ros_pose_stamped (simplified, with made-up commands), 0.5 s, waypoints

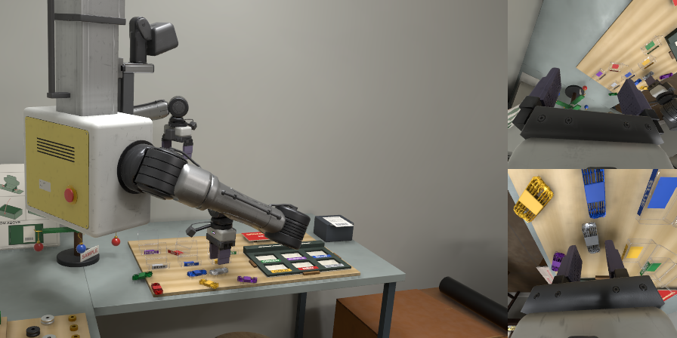R 438 -85 825, 0 0 -100, 31 95 0, 40. L 585 272 1085, 0 0 -100, 0 -100 0, 94. Base. Camera -846 -1172 1493, 78 59 -22, 61 -79 7
right_pose: {position: {x: 0.4382, y: -0.0849, z: 0.8250}, orientation: {x: -0.159, y: -0.987, z: -0.002, w: 0.000}}
right_gripper: {position: 0.0404}
left_pose: {position: {x: 0.5850, y: 0.2717, z: 1.0853}, orientation: {x: 1.000, y: 0.000, z: 0.000, w: 0.000}}
left_gripper: {position: 0.0940}
base: {forward: 0.0000, left: 0.0000, turn_left: 0.000}

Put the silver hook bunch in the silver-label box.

right_pose: {position: {x: 0.4383, y: -0.0863, z: 0.7928}, orientation: {x: -0.160, y: -0.987, z: -0.001, w: -0.001}}
left_pose: {position: {x: 0.5851, y: 0.2718, z: 1.0854}, orientation: {x: 1.000, y: 0.000, z: 0.000, w: 0.000}}
base: {forward: 0.0000, left: 0.0001, turn_left: 0.000}
